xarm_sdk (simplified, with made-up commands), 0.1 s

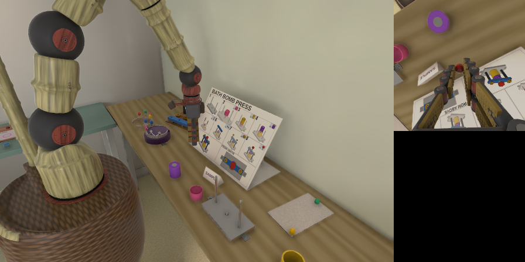R 502 -17 141, 1 0 -100, 61 79 0, 16. Base. Camera -83 -667 687, 59 64 -50, 72 -69 -3
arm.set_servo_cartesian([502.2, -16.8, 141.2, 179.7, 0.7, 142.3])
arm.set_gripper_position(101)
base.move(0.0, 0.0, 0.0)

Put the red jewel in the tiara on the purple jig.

arm.set_servo_cartesian([505.8, 43.6, 141.6, 179.2, 0.3, 139.8])
arm.set_gripper_position(0)
base.move(0.2, 0.1, 0.0)
